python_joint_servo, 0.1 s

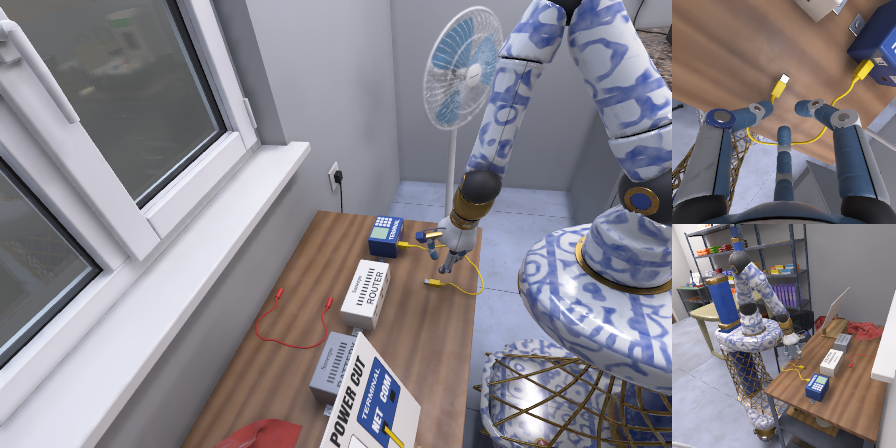R joints 44 35 43 145 74 -24 2, 389 -25 91, 25 -4 -97, 6 -100 6, 30, tips 0 -23 147, 20 11 147, -20 12 147. Torso joints 542. Base. Camera 331 585 771, 36 -67 -65, -93 -34 -16
arm.servo_j([0.764, 0.607, 0.758, 2.527, 1.286, -0.423, 0.029])
arm.gripper.move(0.030)
arm.move_thumb(0.000, -0.023, 0.147)
arm.move_index(0.020, 0.011, 0.147)
arm.move_middle(-0.020, 0.012, 0.147)
torso.move(0.542)
base.move(0.000, 0.000, 0.000)

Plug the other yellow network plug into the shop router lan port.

arm.servo_j([0.745, 0.691, 0.757, 2.528, 1.181, -0.491, 0.116])
arm.move_index(0.021, 0.011, 0.147)
